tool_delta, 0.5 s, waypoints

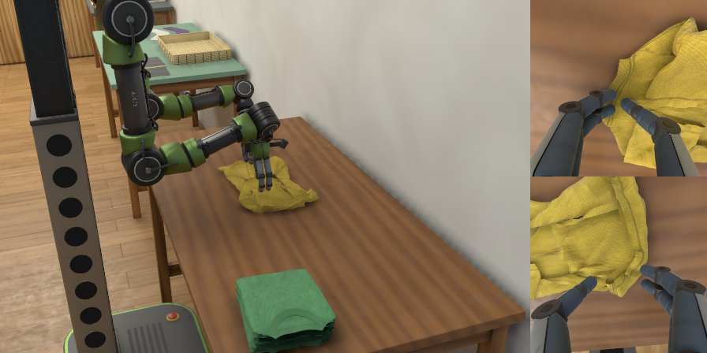R -31 790 1626, 3 100 2, 24 1 -97, 60, tips 0 -39 145, 12 38 147, -12 39 147. L -74 859 1945, 0 100 0, 31 0 -95, 5, tips 0 11 145, 12 -11 147, -12 -11 146. Base. Camera 876, -1 43 90, 100 3 0

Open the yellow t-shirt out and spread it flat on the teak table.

R533411506478498492501t500500500i500500500m500500500 L499501503500500500503t500502501i500500500m500499501 B500500500
